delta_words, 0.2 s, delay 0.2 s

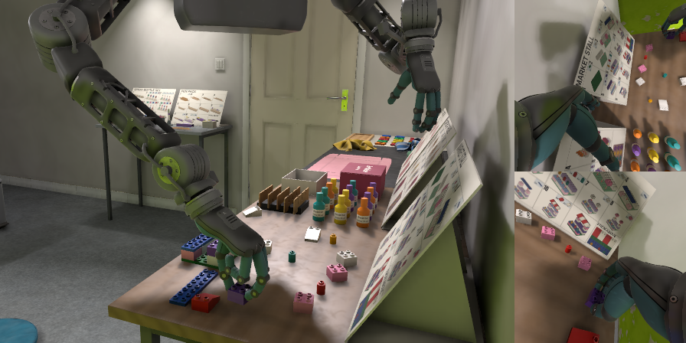R -21 344 642, 0 100 0, 89 0 -46, 25, tips 15 26 124, 24 67 125, 6 66 125, -10 40 61. L 348 82 999, -16 89 43, -30 -46 83, 96, tips 15 12 123, 21 -106 124, 4 -106 125, -13 -107 122. Base. Camera 390, 0 22 97, 100 -2 0

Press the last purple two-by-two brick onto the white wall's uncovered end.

R left 4 up 42 away 73 ccw 1 close 15t504533487i497482494m499482493r500500497 L right 0 B500500500
